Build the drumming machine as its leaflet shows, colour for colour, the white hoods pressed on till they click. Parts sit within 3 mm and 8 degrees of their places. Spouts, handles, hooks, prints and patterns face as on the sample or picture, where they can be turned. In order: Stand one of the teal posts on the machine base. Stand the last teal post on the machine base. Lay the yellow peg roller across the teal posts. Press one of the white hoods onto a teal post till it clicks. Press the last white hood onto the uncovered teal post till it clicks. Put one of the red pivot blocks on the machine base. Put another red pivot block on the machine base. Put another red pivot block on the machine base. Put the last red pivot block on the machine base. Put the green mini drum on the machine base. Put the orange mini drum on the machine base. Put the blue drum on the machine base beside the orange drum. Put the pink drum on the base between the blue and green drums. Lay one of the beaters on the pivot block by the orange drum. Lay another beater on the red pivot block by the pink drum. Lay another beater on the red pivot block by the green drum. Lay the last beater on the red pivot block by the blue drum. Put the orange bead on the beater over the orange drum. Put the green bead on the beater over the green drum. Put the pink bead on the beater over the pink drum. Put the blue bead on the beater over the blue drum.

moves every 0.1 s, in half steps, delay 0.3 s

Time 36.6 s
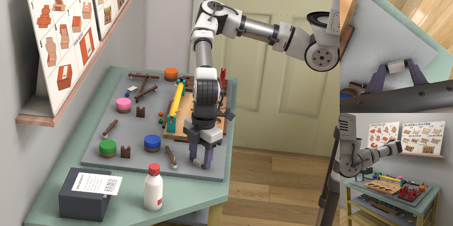C530 R531735583499600500564501423048e539656671

R500500500500500500460
hold
R500500500501500498465
hold
R500500500500500500500
hold
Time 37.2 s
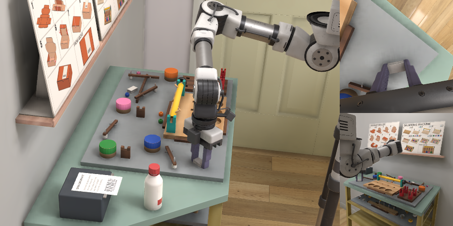C530 R532735582499600500564501423034e539656671

hold
R500478500
R499454502500498500500
R491436514497488501500
R481436532493478502500
